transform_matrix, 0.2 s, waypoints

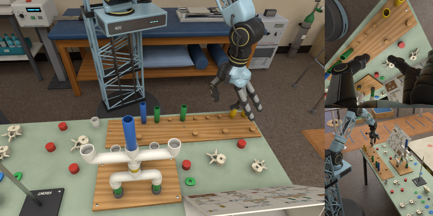R 766 165 903, 1 -1 -100, 93 38 1, 49, tips 0 -37 176, 30 125 156, 0 35 178, -30 118 163. Base. Camera 1156 -356 1421, -63 37 -69, 49 87 2
matrix: -0.379 0.925 0.013 0.766 0.925 0.379 -0.009 0.165 -0.014 0.009 -1.000 0.903; gripper: 0.049; thumb: 0.000 -0.037 0.176; index: 0.030 0.125 0.156; middle: 0.000 0.035 0.178; ring: -0.030 0.118 0.163
base: 0.000 0.000 0.000

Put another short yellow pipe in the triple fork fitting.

matrix: -0.375 0.927 0.030 0.741 0.927 0.376 -0.012 0.279 -0.022 0.023 -0.999 0.831; ring: -0.030 0.121 0.160
